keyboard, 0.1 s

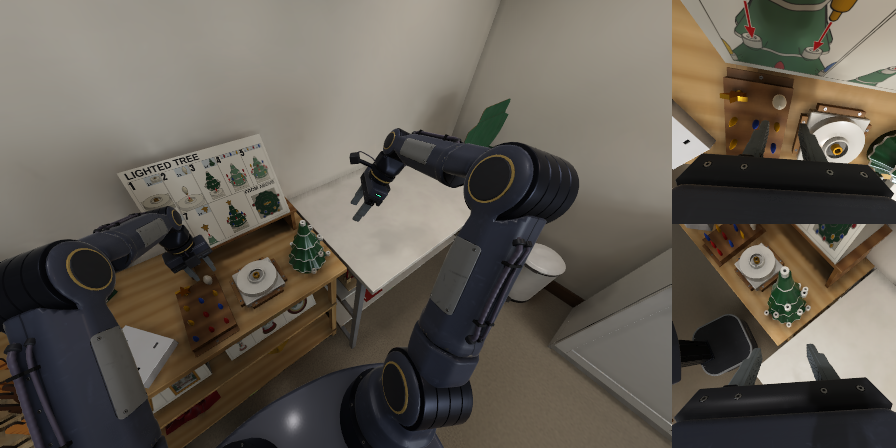R 62 473 529, -44 90 -2, -3 0 100, 64. L -419 636 411, 9 100 -1, 75 -6 66, 42. Base. Camera 740, 0 71 70, 100 0 0

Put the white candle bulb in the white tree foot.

L> a5 f4 w3 e1 j1
